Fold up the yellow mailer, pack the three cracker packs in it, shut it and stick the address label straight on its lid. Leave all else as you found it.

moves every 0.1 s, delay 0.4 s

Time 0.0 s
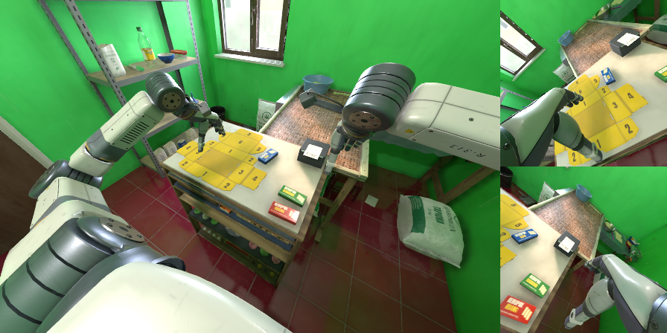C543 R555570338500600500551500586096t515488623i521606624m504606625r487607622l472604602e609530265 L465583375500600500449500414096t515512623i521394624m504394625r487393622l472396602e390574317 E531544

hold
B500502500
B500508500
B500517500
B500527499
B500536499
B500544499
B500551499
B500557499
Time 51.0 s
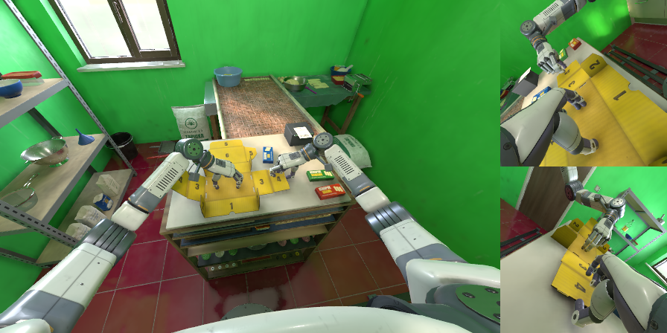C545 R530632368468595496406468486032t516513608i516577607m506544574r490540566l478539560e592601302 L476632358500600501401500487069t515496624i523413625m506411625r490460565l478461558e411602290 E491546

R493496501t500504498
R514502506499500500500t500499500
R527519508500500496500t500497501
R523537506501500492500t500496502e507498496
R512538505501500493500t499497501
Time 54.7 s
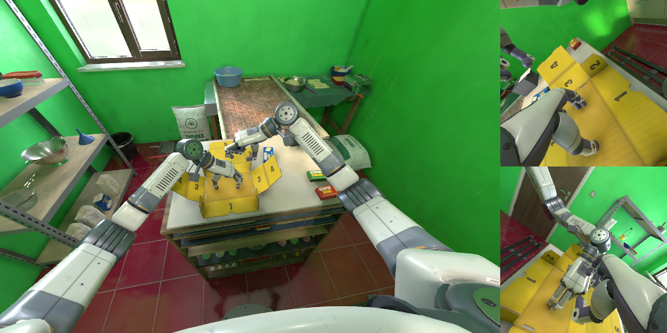C545 R490600362469595496406469486028t516517607i516578608m506544574r490540566l478539560e575594316 L476633358501600501401501487072t515498624i523412625m506410625r490460565l478461558e412602290 E491546

Ri504502500m501525502
Rt500497499m501511499
hold
hold
Rm500501500
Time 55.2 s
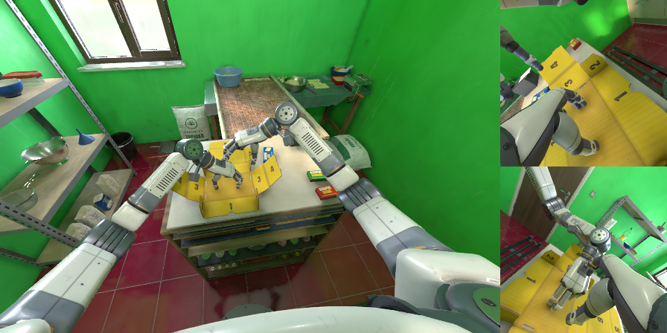C545 R490600362469595496406469486094t515491624i521604625m506596626r490540566l478539560e575594316 L476633358501600501401501487072t515498624i523412625m506410625r490460565l478461558e412602290 E491546

hold
R502503500500500499500t500515501i500488501m500490500
R507504491502500496500t500517501i500485501m500488500 L498518500
R513505483504501494500t500515501i500487500m500488500
R515505479504501493500t500514500i500489500m500488500
R516505478504501493500t500515500i500488500m500488500
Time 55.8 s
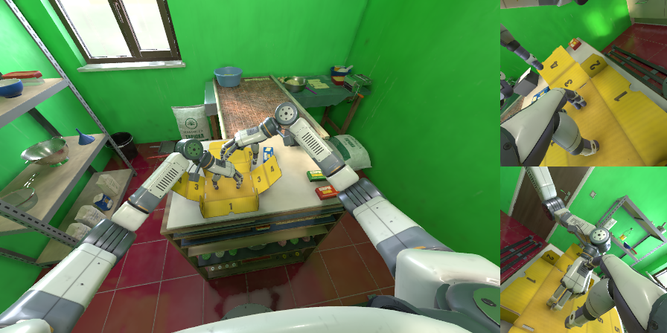C545 R490600362469595496406469486096t515488623i524606624m507606625r490540566l478539560e575594316 L476633358501600501401501487072t515498624i523412625m506410625r490460565l478461558e412602290 E491546

R515506479504500493500t500513500i500488500m500488500
R514509480504500493500t500511500i500488500m500488500
R513512481504500493500t500509500i500488500m500488500
R513515482504500493500t500508500i500488500m500488500
R512518484504500493500t500509500i500489500m500488500
